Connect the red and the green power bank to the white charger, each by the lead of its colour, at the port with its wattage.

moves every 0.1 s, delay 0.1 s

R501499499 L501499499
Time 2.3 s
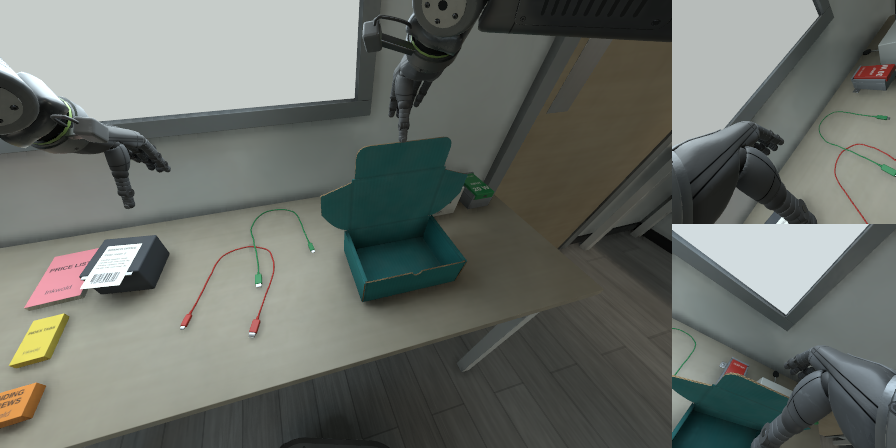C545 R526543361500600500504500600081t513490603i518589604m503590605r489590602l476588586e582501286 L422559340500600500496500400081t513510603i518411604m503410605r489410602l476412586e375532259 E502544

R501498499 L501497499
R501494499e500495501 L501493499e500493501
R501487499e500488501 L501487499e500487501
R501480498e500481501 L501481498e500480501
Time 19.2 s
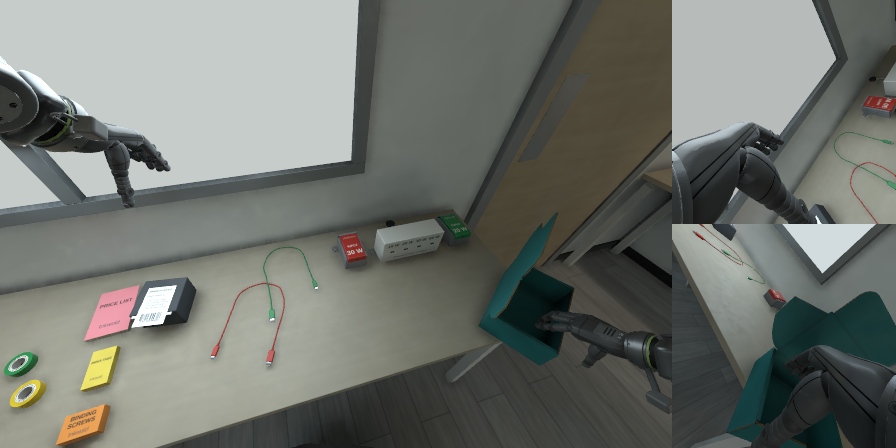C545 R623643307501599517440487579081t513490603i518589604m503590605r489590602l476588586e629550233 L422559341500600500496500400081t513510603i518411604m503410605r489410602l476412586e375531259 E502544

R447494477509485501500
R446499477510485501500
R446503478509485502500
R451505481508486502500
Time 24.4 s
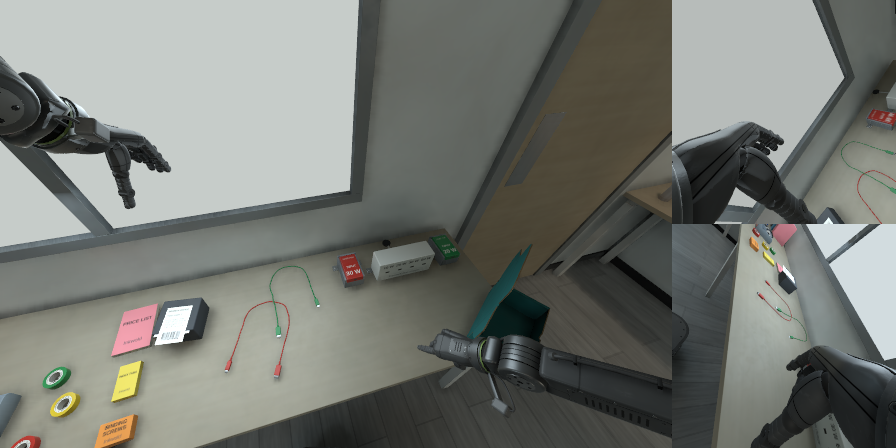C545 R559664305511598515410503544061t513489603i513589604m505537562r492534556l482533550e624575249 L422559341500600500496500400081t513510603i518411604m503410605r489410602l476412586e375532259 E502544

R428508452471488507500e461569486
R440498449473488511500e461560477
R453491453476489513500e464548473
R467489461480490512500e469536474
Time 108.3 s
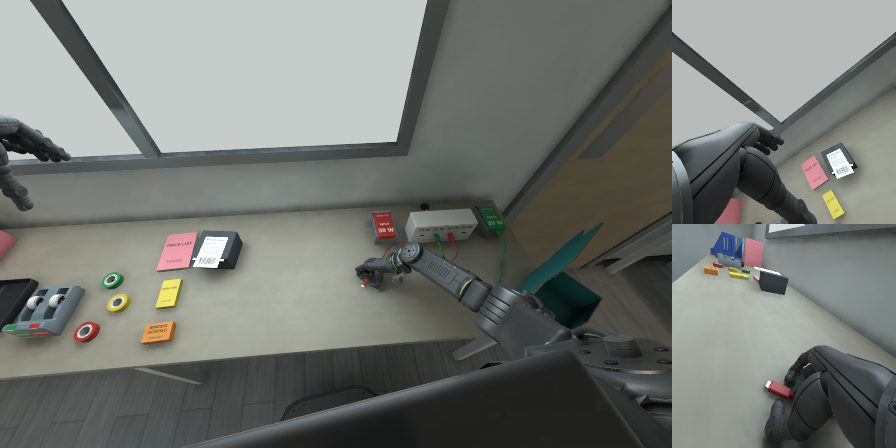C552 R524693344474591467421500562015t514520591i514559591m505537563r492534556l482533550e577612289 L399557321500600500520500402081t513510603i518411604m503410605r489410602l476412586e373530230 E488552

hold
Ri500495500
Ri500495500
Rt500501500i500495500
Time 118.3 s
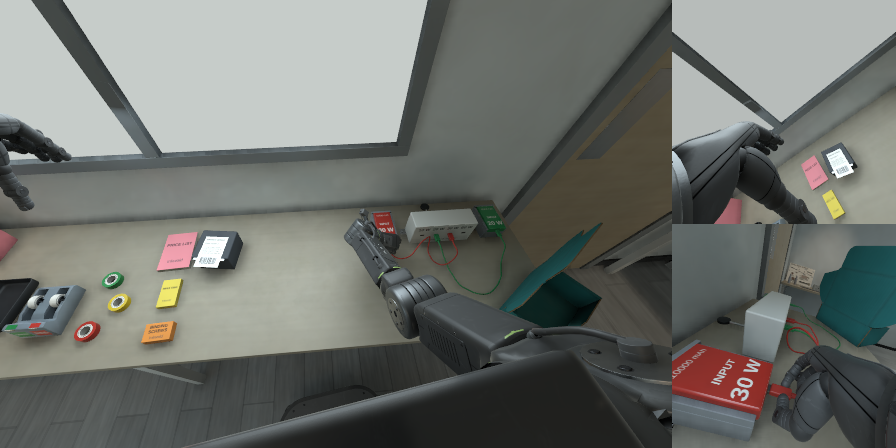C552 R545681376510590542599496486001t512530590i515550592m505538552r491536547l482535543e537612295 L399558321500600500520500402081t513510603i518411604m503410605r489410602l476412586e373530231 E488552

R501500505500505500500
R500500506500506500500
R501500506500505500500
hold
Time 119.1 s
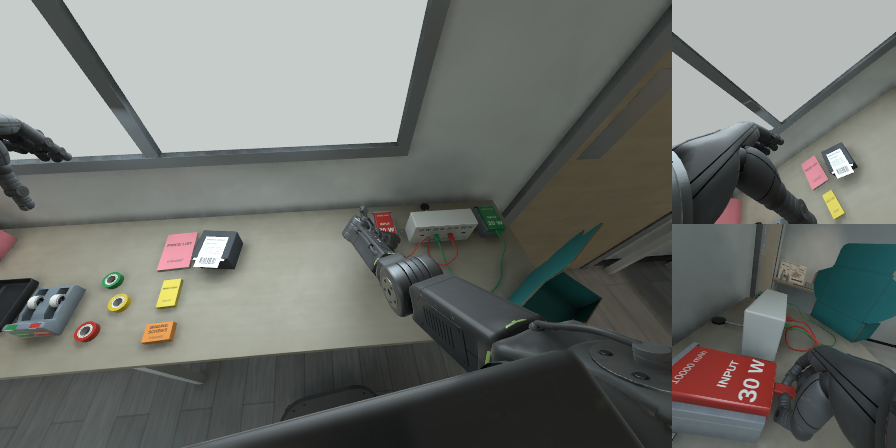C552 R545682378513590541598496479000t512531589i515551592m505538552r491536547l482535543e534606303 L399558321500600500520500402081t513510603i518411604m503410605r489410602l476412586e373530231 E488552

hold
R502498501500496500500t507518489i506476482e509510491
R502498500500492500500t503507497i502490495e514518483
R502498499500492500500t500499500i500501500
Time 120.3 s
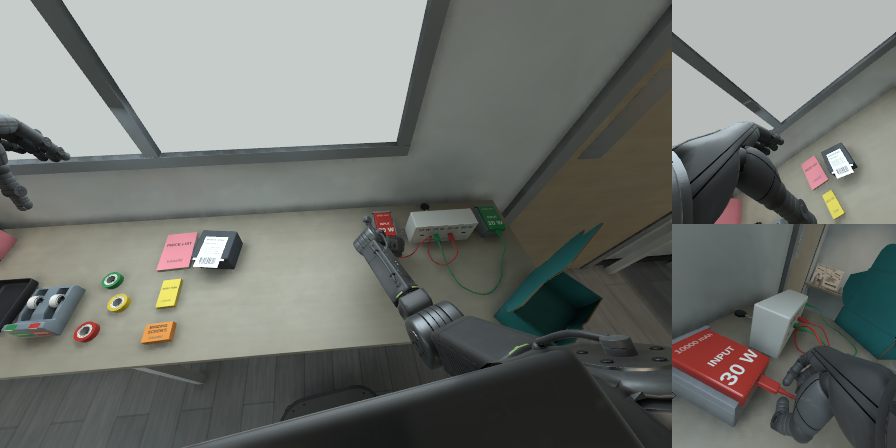C552 R545682372497592540600500507007t512526589i514555592m505537554r491535548l482534544e546619285 L399557321500600500520500402081t513510603i518411604m503410605r489410602l476412586e373530231 E488552

Rt502499501m500500505l500499503
Rm500500504
Rm500500503r500500502l501500501
R501499498r500500502l501500501
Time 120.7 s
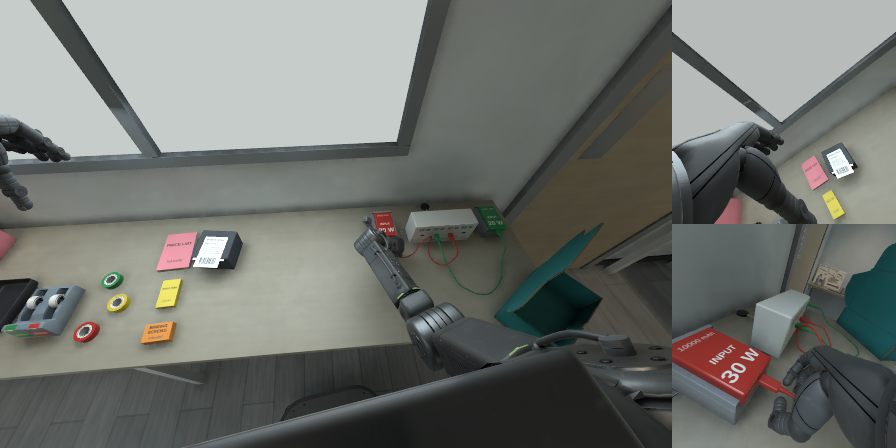C552 R546682372497592540600500509008t514525590i515554592m505537560r492534553l481533548e547620284 L399557321500600500520500402081t513510603i518411604m503410605r489410602l476412586e373530230 E488552

Rl501500501
Rm500500501l500500501
Rt500502501i500497500r500500501l500500502
R502500499t501504500i501495500
R503500499i501495500
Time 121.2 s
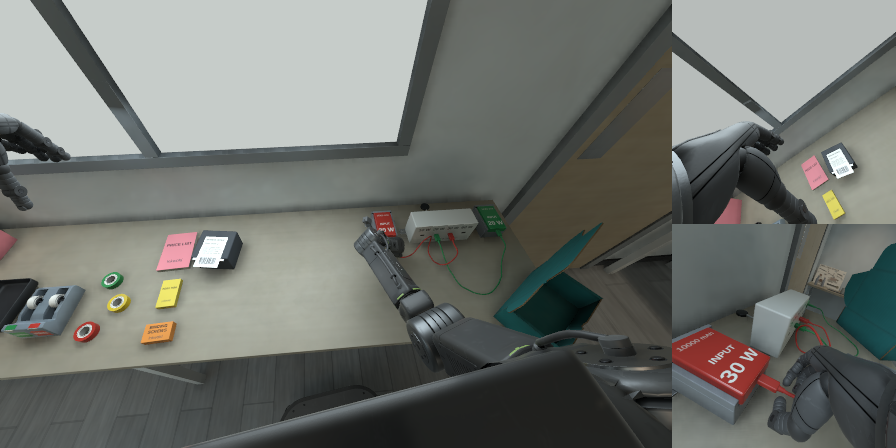C552 R546682372497592540600500508007t514526590i515553592m505537562r492534555l482533550e547620284 L399557321500600500520500402081t513510603i518411604m503410605r489410602l476412586e373530230 E488552

Rt500503500i501495500
Ri501495500
Ri500495500
R501500500t500503500i500495500
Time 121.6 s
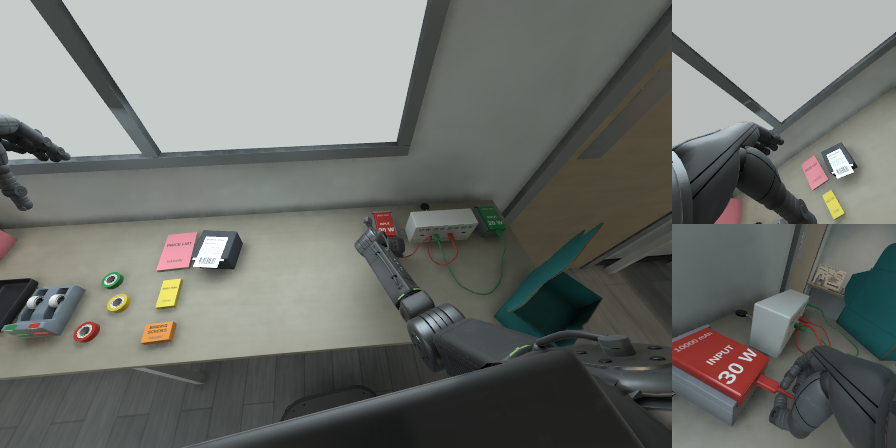C552 R546682372497592540600500508000t515529591i516547592m505537562r492534556l482533550e547620284 L399557321500600500520500402081t513510603i518411604m503410605r489410602l476412586e373530230 E488552

R500500503t500504500i500496499
R500500505t500500499i500499499
R499499506t502512493i503488492m500500499r500500499l500500499
R499499507t504522485i505479483m500500497r500500497l500500498
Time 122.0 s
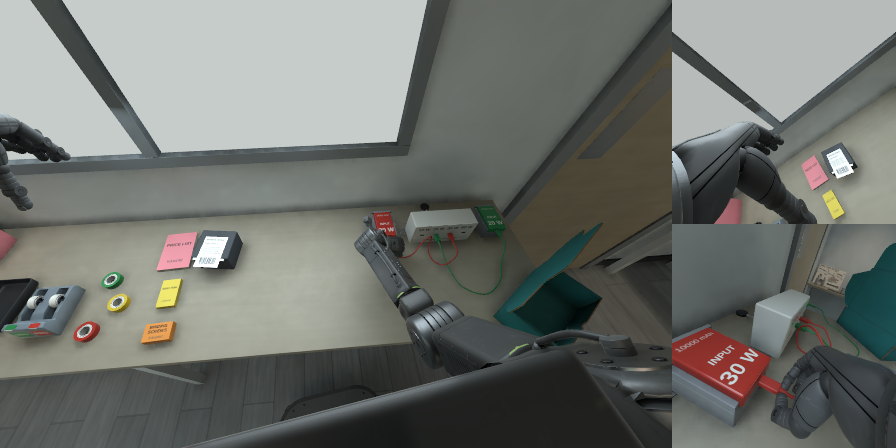C552 R546682373497592540600500508000t514530591i516545592m505537562r492534556l482533550e547620285 L399557321500600500520500402081t513510603i518411604m503410605r489410602l476412586e373530231 E488552

R498499508t506527479i507475476l501500498
Rm500500497l501500498
R499498508t505524482i506477479m500500497r500500498l501501498
R500499505t506524480i506477477m500500498r500500498
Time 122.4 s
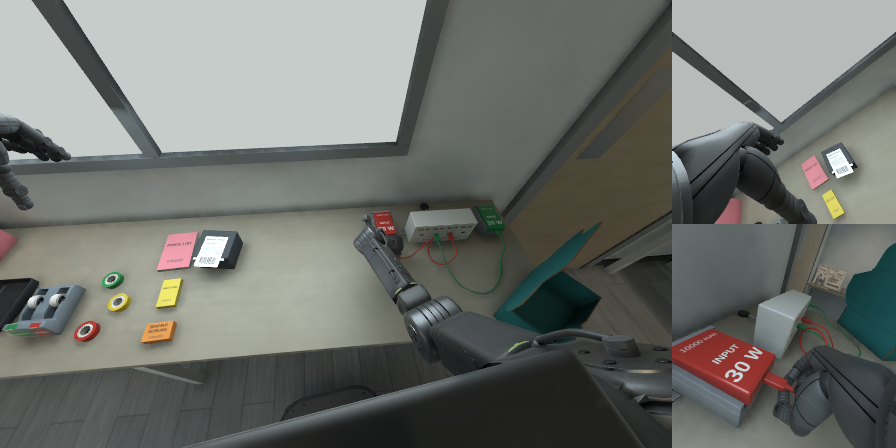C552 R545683375497592540600500508000t514535589i516541591m505537557r492534553l482533548e546618288 L399557321500600500520500402081t513510603i518411604m503410605r489410602l476412586e373530231 E488552

Rt506525479i506477476m500500498r500500498l500500498
Rt507525477i507477474m500500498r500500498l500500498
Rm500500498r500500498
Rm500500498r500500498l500500498
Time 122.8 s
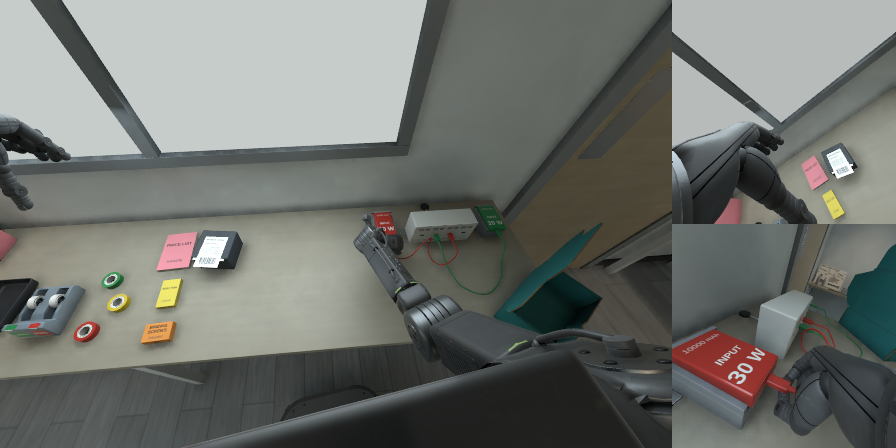C552 R545682375497592540600500508000t514536590i516541591m505538554r492534550l482534545e546618287 L399557321500600500520500402081t513510603i518411604m503410605r489410602l476412586e373530231 E488552

Rr500501498
Rl500501498
Rr500501499
Rr500501499
hold
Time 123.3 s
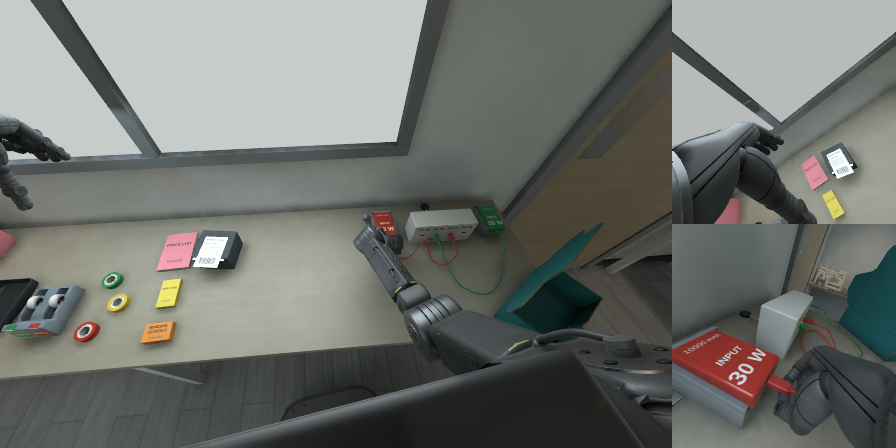C552 R545682375497592540600500508000t514536590i516541591m505538553r492535548l482535543e546618287 L399557321500600500520500402081t513510603i518411604m503410605r489410602l476412586e373530231 E488552

Rr500501499l500501500
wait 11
R499499502
R498499504
hold
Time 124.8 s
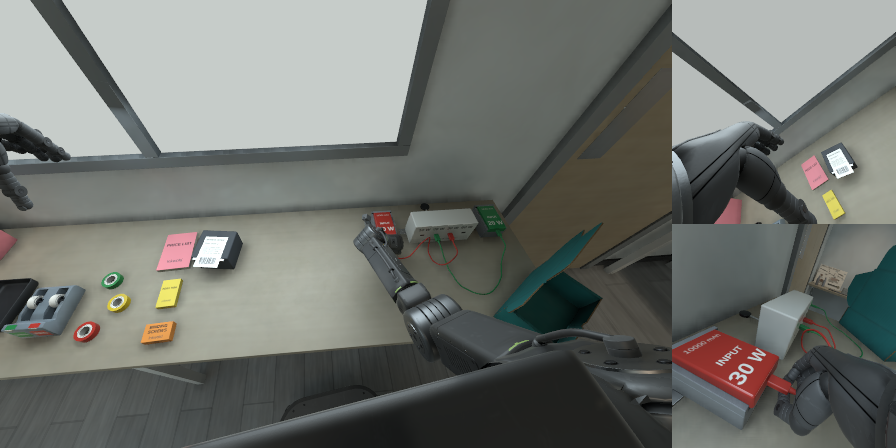C552 R545683375497592540600500508000t514536590i516541591m505538552r492536547l482535543e546618288 L399557321500600500520500402081t513510603i518411604m503410605r489410602l476412586e373530231 E488552

hold
hold
hold
hold
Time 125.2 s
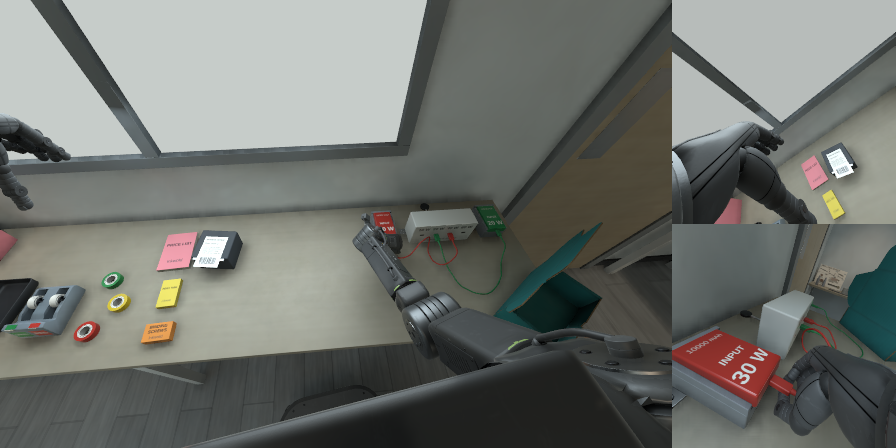C552 R545683376497592540600500508000t514536590i516541591m505538551r492536547l482535543e545618289 L399557321500600500520500402081t513510603i518411604m503410605r489410602l476412586e373530231 E488552

hold
hold
hold
hold
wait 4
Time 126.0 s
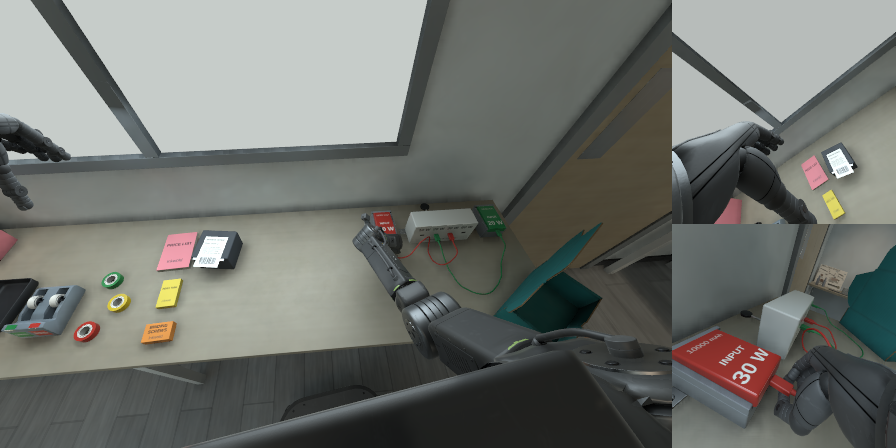C552 R545683376497592540600500508000t514536590i516541591m505538551r492536547l482535543e545618289 L399557321500600500520500402081t513510603i518411604m503410605r489410602l476412586e373530231 E488552

hold
hold
hold
hold
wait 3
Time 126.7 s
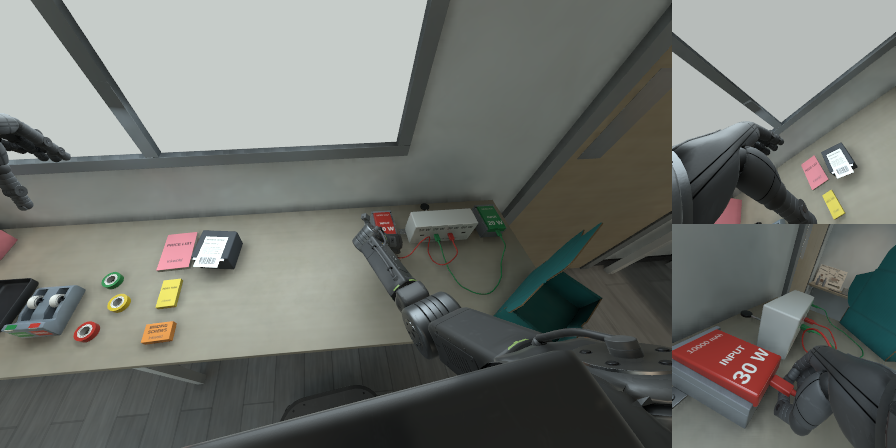C552 R545683376497592540600500509000t514536590i516541591m505538551r492536547l482535543e545617289 L399557321500600500520500402081t513510603i518411604m503410605r489410602l476412586e373530231 E488552

hold
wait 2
R501498504
R501498505
R501498505
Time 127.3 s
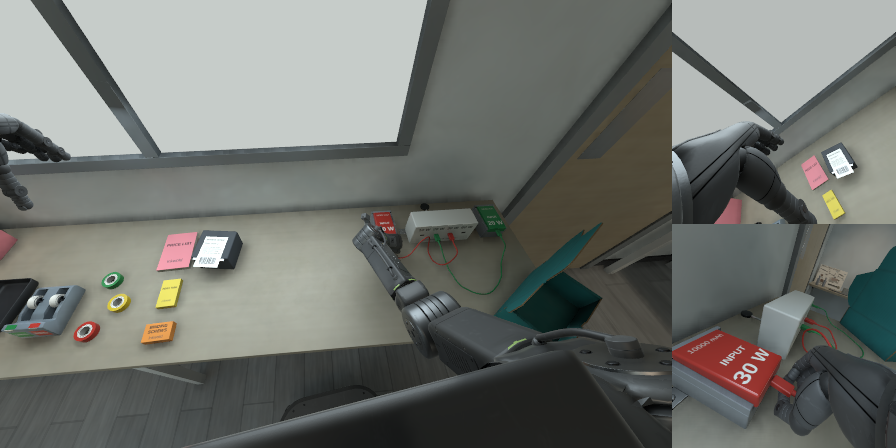C552 R545683376497592540600500509000t514536590i516541591m505538551r492536547l482535543e545617289 L399557321500600500520500402081t513510603i518411604m503410605r489410602l476412586e373530231 E488552

hold
hold
hold
R501498504t503512493i502489492
R502498506m500499504r500500501l501499501
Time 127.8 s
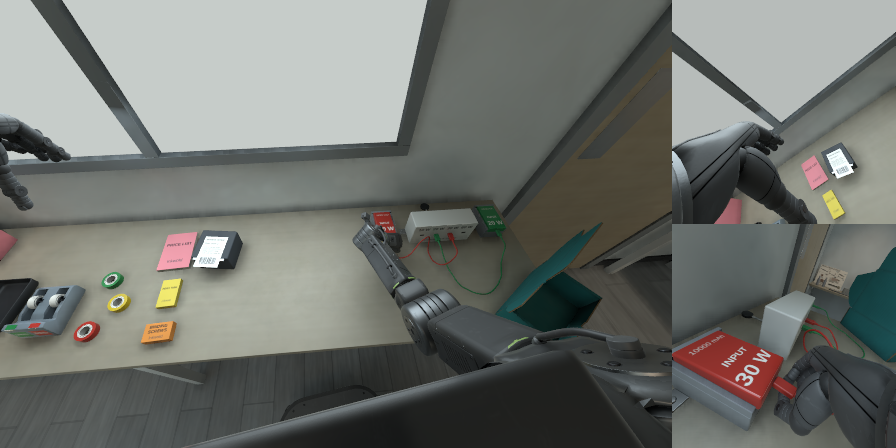C552 R545683377497592540600500509000t514536590i516541591m505538551r492536547l482535543e545617290 L399557321500600500520500402081t513510603i518411604m503410605r489410602l476412586e373530231 E488552

Rt503511493i502490492r500499502l501499502
Rt508526477i507476473r500500501l500499501
Rm500499502
Rr499501499l500500499
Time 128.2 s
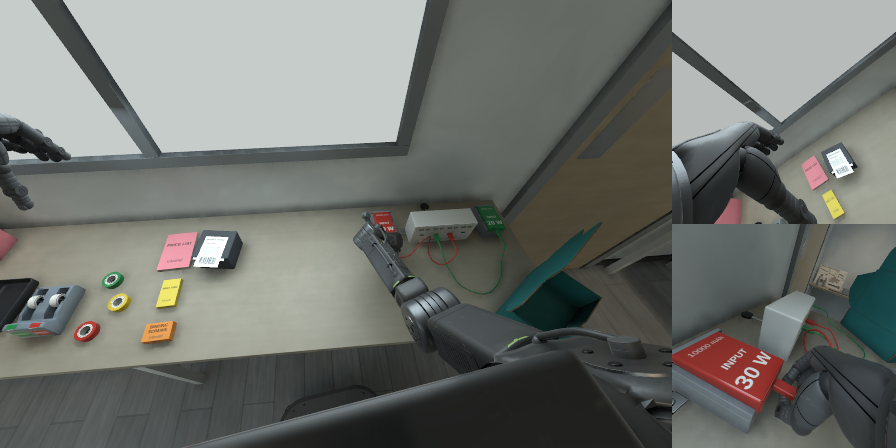C552 R545683378497592540600500508000t512535590i516540592m505538552r492535548l482534544e545616291 L399557321500600500520500402081t513510603i518411604m503410605r489410602l476412586e373530231 E488552

Rl500501499
Rt510522480i506480476m500500502
R498497504t510520482i505483479r500500499
hold
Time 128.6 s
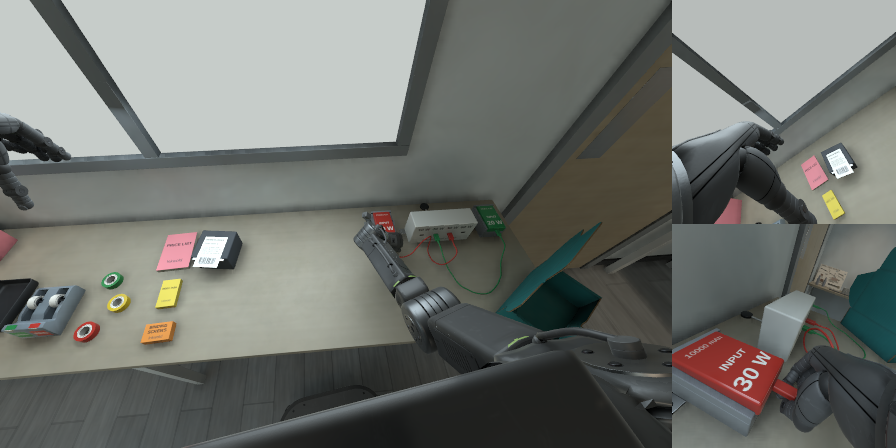C552 R545683378497592540600500508000t510542587i518534588m505538550r491536547l481535543e544616291 L399557321500600500520500402081t513510603i518411604m503410605r489410602l476412586e372530231 E488552

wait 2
R496497506
R495497507
R495497508
hold
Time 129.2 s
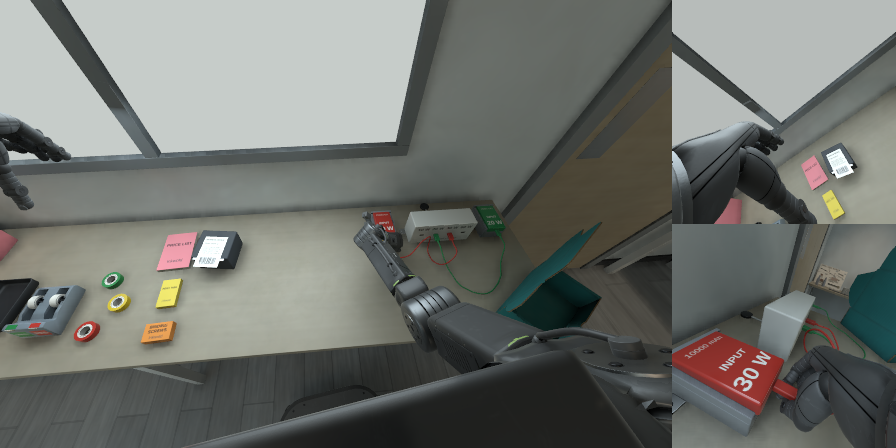C552 R545683378497592540600500508000t510542587i518534588m505538550r491536547l481535543e544616292 L399557321500600500520500402081t513510603i518411604m503410605r489410602l476412586e372530232 E488552

hold
hold
R495497503t510520483i505484480m500500502
R496497500t508512490i503491489r500500501l500499501
R496498499t505496500i499508500m500497506r500499503l500499503
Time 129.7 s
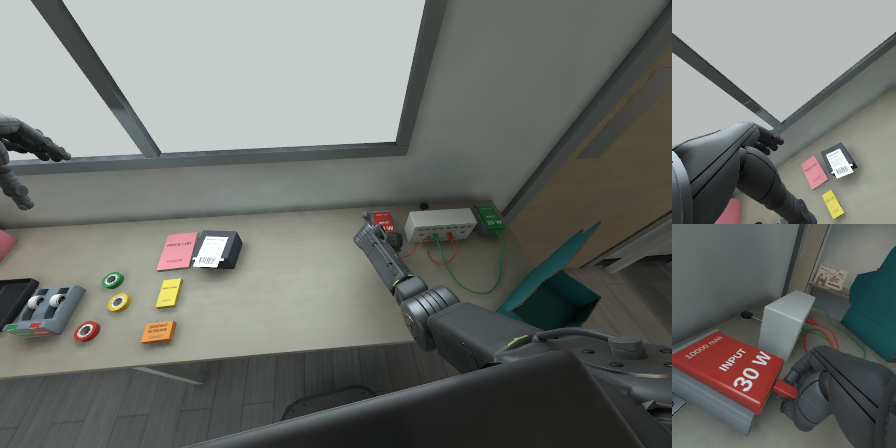C552 R545683378496592540600500508000t510542587i518534588m505538550r491536547l481535543e544616292 L398557321500600500520500402081t513510603i518411604m503410605r489410602l476412586e372530232 E488552

Rt504482504i497521503m500498509r500498507l500499504
Rt503479505i497521503m500498512r500499505l501498505
Rt504482504m500499513r500499504l501499504
Rt505490501i499509501m500501510r500500503
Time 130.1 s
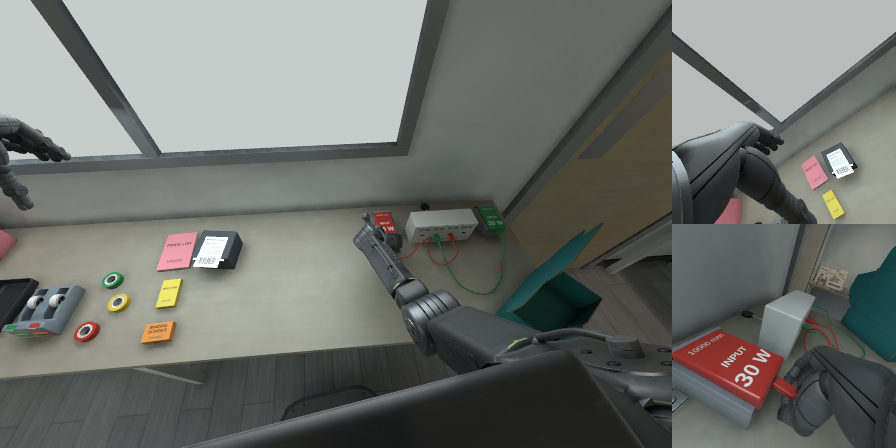C552 R545683377496592540600500509001t511529591i515550591m505536555r491534552l481534547e545617290 L399557321500600500520500402081t513510603i518411604m503410605r489410602l476412586e373530231 E488552

Rt502497499i500502500m500501505
Rt501500499r500500502
hold
hold
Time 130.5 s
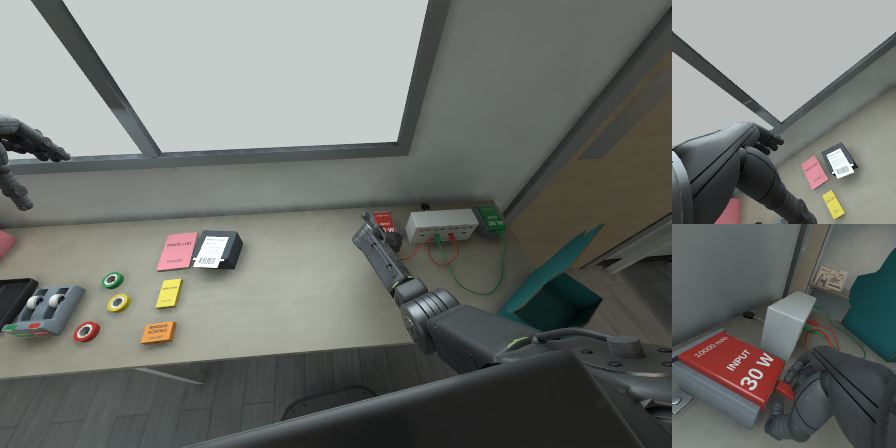C552 R545682377497592540600500508014t515521591i515557592m505537564r492534555l482533550e545617290 L399557321500600500520500402081t513510603i518411604m503410605r489410602l476412586e373530230 E488552

hold
R501500500
R502499499m501500500
R503499496m501500499
R504499492
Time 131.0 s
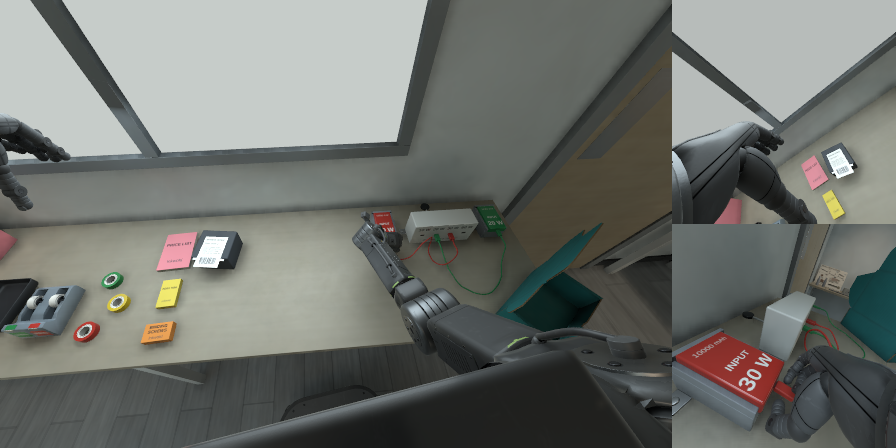C552 R545682377497592540600500508013t514522590i515557592m505537565r492534556l482533550e545617290 L399557321500600500520500402081t513510603i518411604m503410605r489410602l476412586e373530230 E488552

R504498489m500500498
R503498488
R503499488500501500500m499500499
R503500490
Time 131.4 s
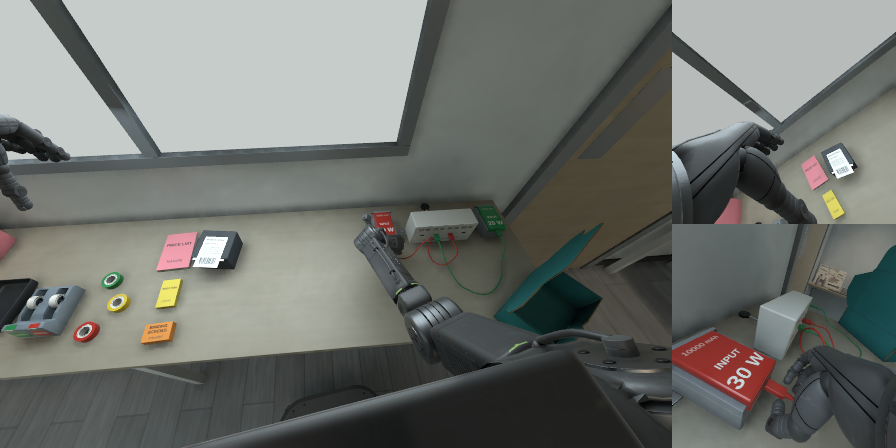C552 R546682374497592540600500508013t514522590i515557591m506537563r492534556l482533550e546619286 L399557321500600500520500402081t513510603i518411604m503410605r489410602l476412586e373530230 E488552

hold
hold
hold
R500500499t500503500i500497500
R499501498t500505500i500495500
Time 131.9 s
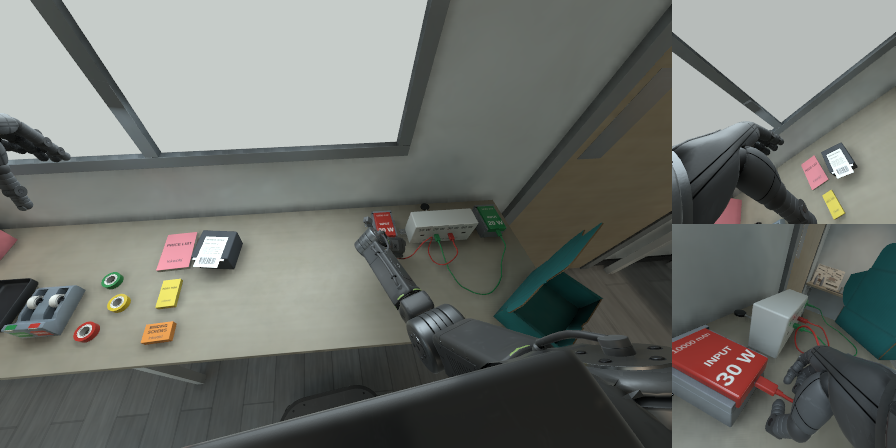C552 R546682372497592540600500508013t514522590i515557591m505537563r492534556l482533550e547620283 L399557321500600500520500402081t513510603i518411604m503410605r489410602l476412586e373530230 E488552

hold
Ri500495500
Rt500502500i501495500
Ri501495500
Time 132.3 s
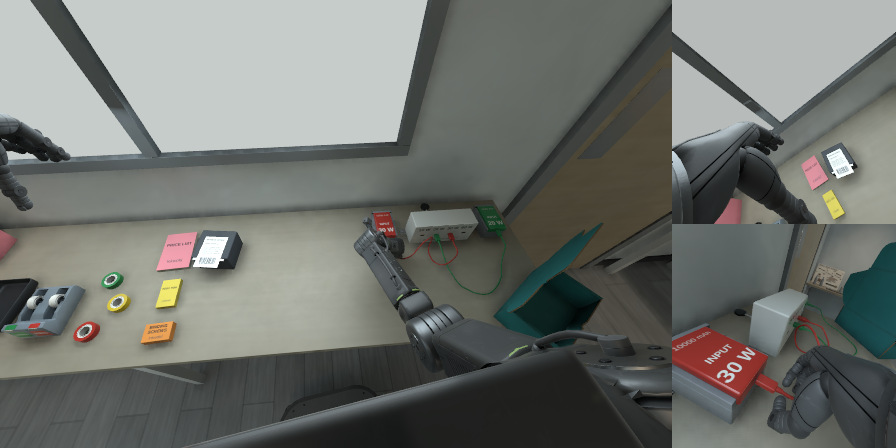C552 R546682371497592540600500508006t514526590i515552592m505536562r492534556l482533550e547620283 L399557321500600500520500402081t513510603i518411604m503410605r489410602l476412586e373530230 E488552

Rt500502500i501495500
Rt500502500i500495500
Rt500503500i500495500
Rt500504500i500496499
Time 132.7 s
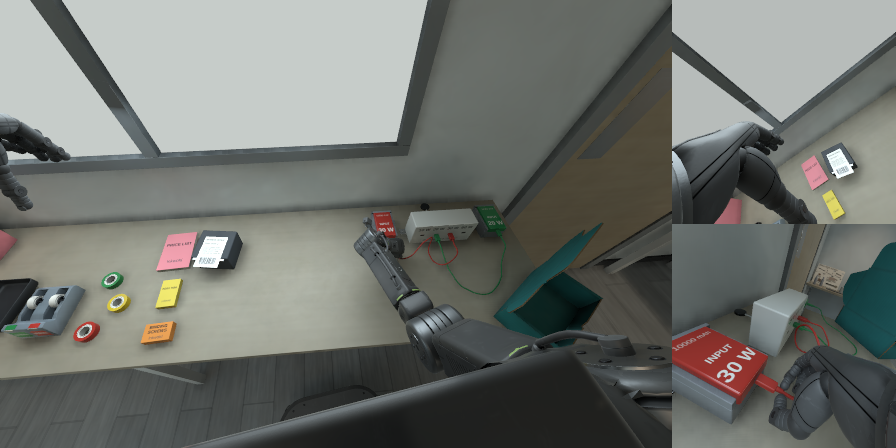C552 R546682371497592540600500508001t515528591i516546592m505536562r492534556l482533550e547620283 L399557321500600500520500402081t513510603i518411604m503410605r489410602l476412586e373530230 E488552

Rt500504500i500499500
Rt500505497i501494496r500500499
Rt503516490i504484488m500500498r500500498l500500499
Rt504524481i506476478m500500497l500500498
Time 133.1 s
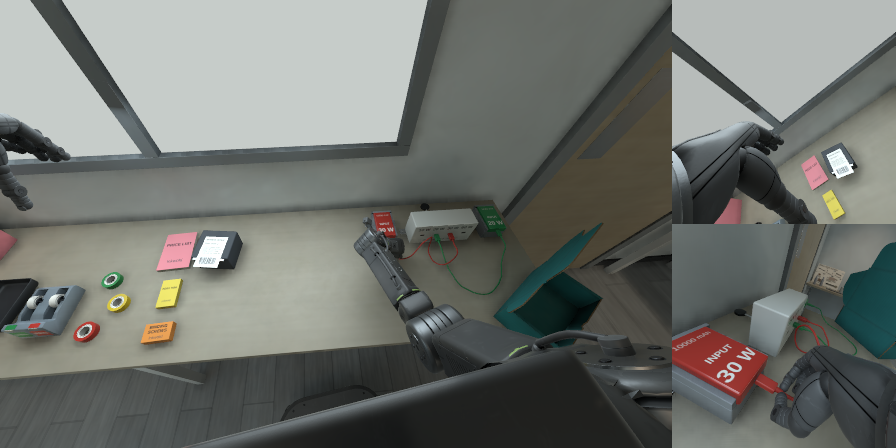C552 R546682371497592540600500508000t514531591i516545592m505536562r492534556l482533550e547620283 L399557321500600500520500402081t513510603i518411604m503410605r489410602l476412586e373530230 E488552

Rt505526479i507476476r500500497l501500498
Ri507476476m500500497l501501498
Rr500500498l501501498
Ri507476477m500500497r500500498
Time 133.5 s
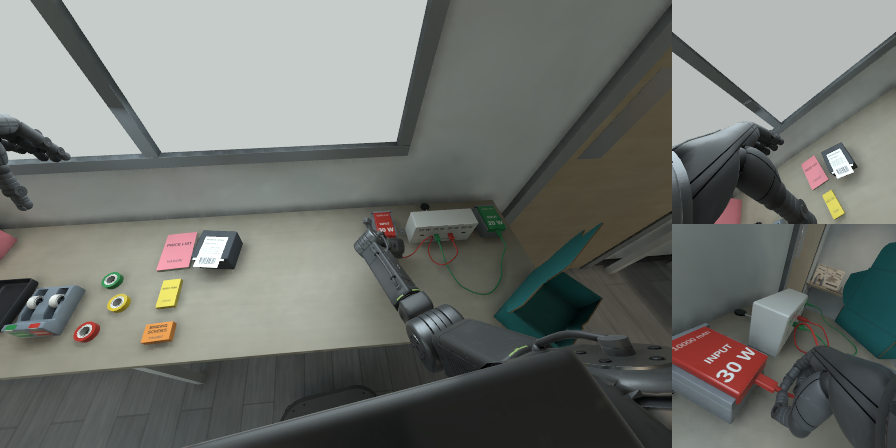C552 R546682371497592540600500508000t515533589i516544591m505536559r492534552l482534547e547620283 L399557321500600500520500402081t513510603i518411604m503410605r489410602l476412586e373530230 E488552

Rt504522484i506478481r500500498l500500498
R501499502t503518488i505481485m500500497r500500498
R501499504t502516490i504482487r500500498l500500498
R500499505t503520487i505480484m500500498r500501498
R500500506t504522484i506478481m500500498r500501498l500500498
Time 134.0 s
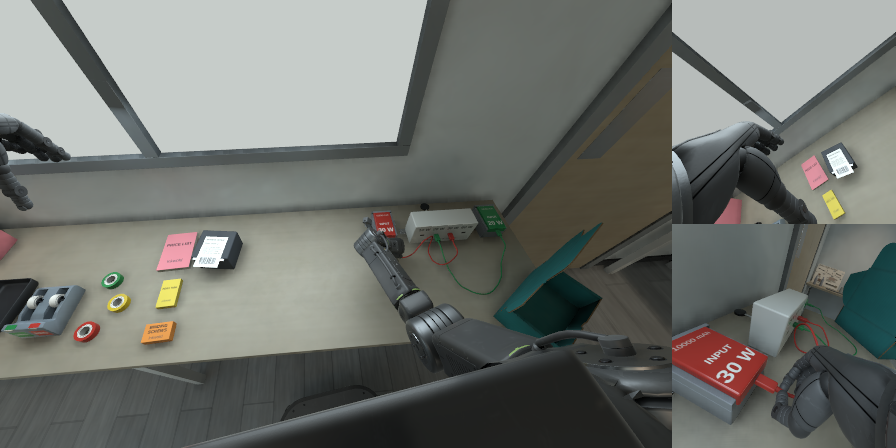C552 R546682372497592540600500507000t515532590i516544592m505537555r492534550l482534545e546620284 L399557321500600500520500402081t513510603i518411604m503410605r489410602l476412586e373530231 E488552

R499500506t504524481i506476478m500501498l500501499
R500500507t505526478i507475474r500501499l500501499
R500499507i507475475m500501499
R500499507r500501499
